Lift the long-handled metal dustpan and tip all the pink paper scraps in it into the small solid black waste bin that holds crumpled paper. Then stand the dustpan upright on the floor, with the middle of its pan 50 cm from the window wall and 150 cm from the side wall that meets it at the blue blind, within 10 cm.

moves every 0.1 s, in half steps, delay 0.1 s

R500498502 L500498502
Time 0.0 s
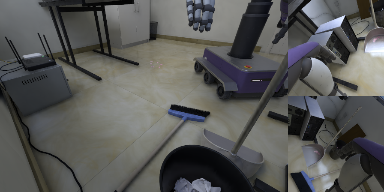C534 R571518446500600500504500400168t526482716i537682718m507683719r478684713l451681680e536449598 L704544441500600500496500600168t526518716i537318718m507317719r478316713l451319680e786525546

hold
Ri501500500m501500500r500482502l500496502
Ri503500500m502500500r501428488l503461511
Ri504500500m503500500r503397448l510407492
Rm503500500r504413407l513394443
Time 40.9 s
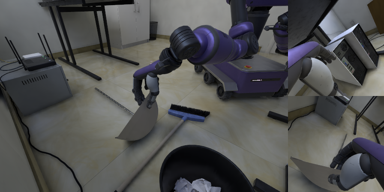C534 R500600387495600492429502571026t526555717i541608719m509606718r482573604l461571595e631543435 L715567413502591458496542591168t526518716i537318718m507317719r478316713l451319680e801574537

R500494500t500498500i500503500m501505501r500501506l502496506
R502480502t500489500i500511500m500512500r500500505l502497506
R501460504r500500506l501499506
R496436512m500508500r500499505l501500503
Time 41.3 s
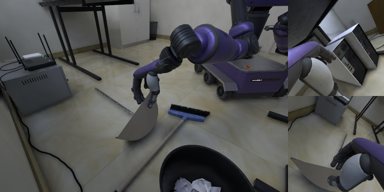C534 R501596388495600492429502571046t526546717i541618719m511618719r482572614l463568602e631543434 L715567413502591458496542591168t526518716i537318718m507317719r478316713l451319680e801574537

R489424521500498498500r500498503l500501502
R473426537502490498500r500499500
R459438551502482500500
R443460565502476500500r500500499
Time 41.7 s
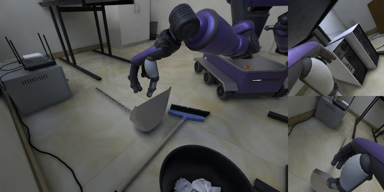C534 R497583393496600492426502567050t526544717i541620719m511620719r483570616l462568604e630541433 L715567413502591458496542591168t526518716i537318718m507317719r478316713l451319680e801574537

R436478572500474500500
R434494574500470500500
R433502576502468502500
R436508572501466504500
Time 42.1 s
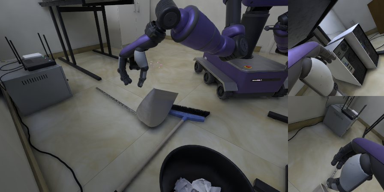C534 R482579409499600493411502546051t526543717i541620719m511620719r483570616l462568604e619548442 L715567413502591458496542591168t526518716i537318718m507317719r478316713l451319680e801574537

R438514568501466504500
R441520565499466504500
R443524563499466504500
R445526563499468504500
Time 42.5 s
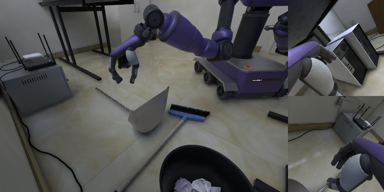C534 R471583421501600493403502524051t526543717i541620719m511620719r483570616l462568604e611554452 L715567413502591458497542591168t526518716i537318718m507317719r478316713l451319680e800574537

R448526560499468504500
R448530558499466504500
R448534558499466506500
R450538556499466506500
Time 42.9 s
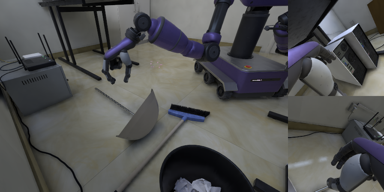C534 R459590435502600495400501493051t526543717i541620719m511620719r483570616l462568604e598561472 L715567413502591458497542591168t526518716i537318718m507317719r478316713l451319680e801574537

R452540556499468504500
R452542554499468504500
R452548554497466504500
R452554554497466504500
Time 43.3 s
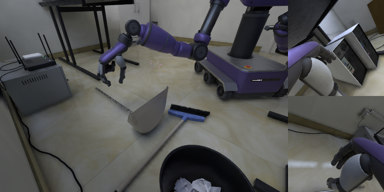C534 R449600445502600497406501466051t526543717i541620719m511620719r483570616l462568604e587563489 L715567413502591458497542591168t526518716i537318718m507317719r478316713l451319680e801574537

R454560554497468504500
R455566550497468504500
R457572551497470504500e464492562
R459578547497472506500e467490550
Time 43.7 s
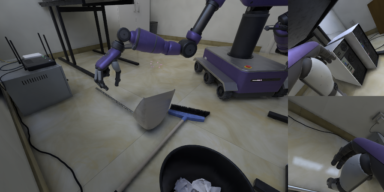C534 R440612455504600498416502445051t526543717i541620719m511621719r483570616l462568604e578561502 L715567413502591458497542591168t526518716i537318718m507317719r478316713l451319680e801574537

R464580542497476506500
R471580534499482506500
R478574527499486506500
R487560518499492506500
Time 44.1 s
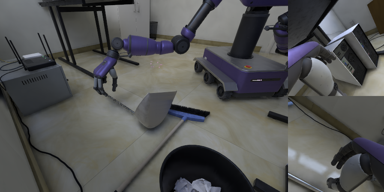C534 R432630463504600499429502429051t526543717i541620719m511621719r483570616l462568604e566556514 L715567413502591458497542591168t526518716i537318718m507317719r478316713l451319680e801574537

R492544513
R495522505
hold
R502500502
